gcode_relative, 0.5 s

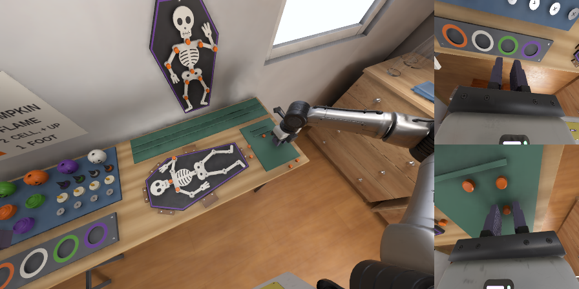R 452 -397 24, -1 -1 -100, 8 -100 0, 24. L 358 481 179, 0 0 -100, 9 -100 0, 18. Camera 222 -21 589, 46 -16 -87, -32 -95 0

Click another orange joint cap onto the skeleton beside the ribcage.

T1 G91 G1 X-0.1 Y0.3 Z-3.3 A0.0 B0.0 C0.0 S0.2
